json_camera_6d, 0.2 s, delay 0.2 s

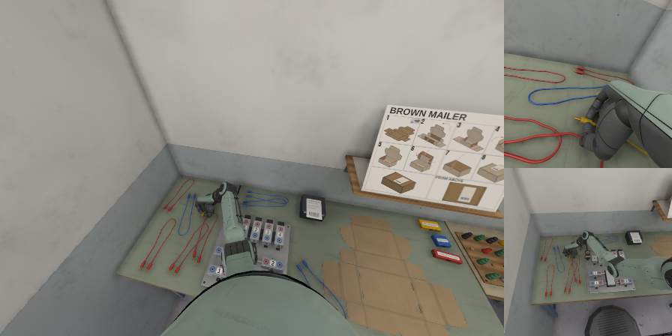R -269 257 995, -20 86 48, -81 -42 41, 0, tips 22 41 129, 25 66 131, 8 54 75, -13 51 67. Base. Head 7 46. Camera 893, 0 -70 -72
{"arm": {"position": [-0.269, 0.257, 0.995], "rotation": [-0.553, 0.305, -0.775, -0.809, -0.418, 0.413], "gripper": 0.000, "thumb": [0.022, 0.041, 0.129], "index": [0.025, 0.066, 0.131], "middle": [0.008, 0.054, 0.075], "ring": [-0.013, 0.051, 0.067]}, "base": [0.000, 0.000, 0.000], "head": [0.115, 0.801]}

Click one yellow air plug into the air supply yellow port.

{"arm": {"position": [-0.257, 0.219, 0.957], "rotation": [-0.577, 0.389, -0.718, -0.805, -0.418, 0.421], "gripper": 0.000, "thumb": [0.023, 0.049, 0.125], "index": [0.026, 0.058, 0.127], "middle": [0.008, 0.054, 0.076], "ring": [-0.013, 0.051, 0.067]}, "base": [0.000, 0.000, 0.000], "head": [0.115, 0.802]}
